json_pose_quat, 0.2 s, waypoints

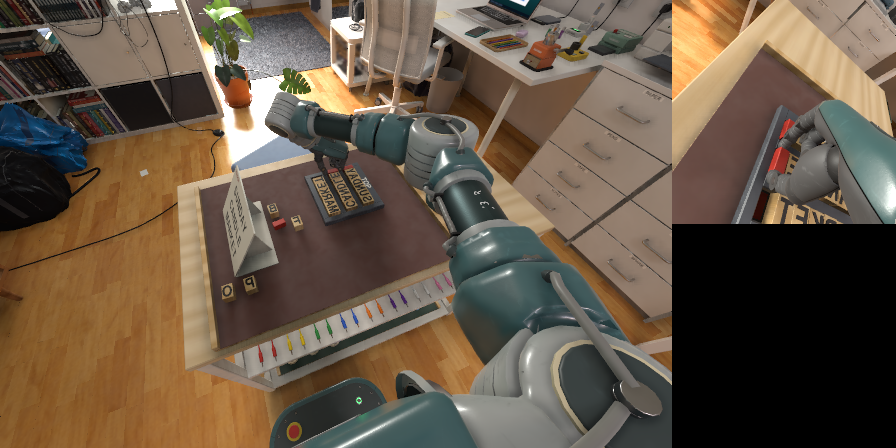R 643 -220 40, 1 0 -100, -4 -100 0, 13, tips 15 28 124, 16 68 125, 6 45 63, -10 43 56, -22 42 51. Base. Camera 122 -29 548, 54 -21 -81, -36 -93 0
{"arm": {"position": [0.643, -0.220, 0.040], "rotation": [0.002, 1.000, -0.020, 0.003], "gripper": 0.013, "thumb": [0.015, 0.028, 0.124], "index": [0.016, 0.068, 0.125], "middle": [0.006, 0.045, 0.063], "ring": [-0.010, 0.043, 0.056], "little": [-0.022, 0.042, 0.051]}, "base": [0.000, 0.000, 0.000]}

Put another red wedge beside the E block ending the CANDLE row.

{"arm": {"position": [0.643, -0.220, 0.039], "rotation": [0.001, 1.000, -0.020, 0.001], "gripper": 0.014, "thumb": [0.015, 0.027, 0.124], "index": [0.016, 0.069, 0.125], "middle": [0.006, 0.044, 0.064], "little": [-0.021, 0.041, 0.051]}, "base": [-0.001, 0.000, -0.001]}
